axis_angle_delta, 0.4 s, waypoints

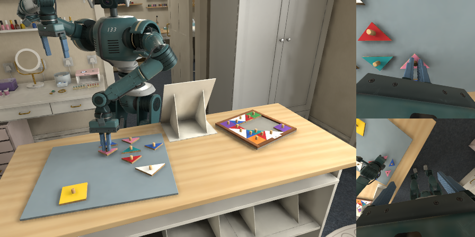R 416 18 405, 0 0 -100, 0 -100 0, 110. L 471 276 42, 20 11 -97, 48 -88 0, 11. Base. Camera 1074 1006 613, -76 -47 -45, -51 86 -4

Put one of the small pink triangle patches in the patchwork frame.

right position: 0.0 0.0 0.0
left position: 0.0 0.0 2.5; rotation: 0.09 -0.97 -0.24 0.1; gripper: 0.0
base: 0.0 0.0 0.0
